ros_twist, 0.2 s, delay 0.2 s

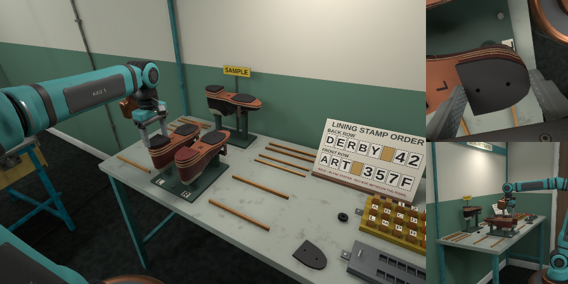R 481 -20 189, 0 -1 -100, -97 26 0, 72. Camera -123 -499 611, 78 34 -52, 36 -93 -7

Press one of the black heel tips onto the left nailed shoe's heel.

twist: {linear: {x: -0.001, y: -0.005, z: -0.022}, angular: {x: 0.00, y: 0.00, z: 0.00}}
gripper: {position: 0.058}
